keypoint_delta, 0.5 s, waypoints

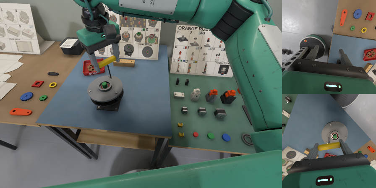R -118 267 362, 0 100 2, -73 1 -69, 71. L -439 250 213, 0 100 0, 13 0 99, 70. Base. Camera 486, 0 77 64, 100 0 0

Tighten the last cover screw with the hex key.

R521520455454500513548499480 L500500500 B500500500
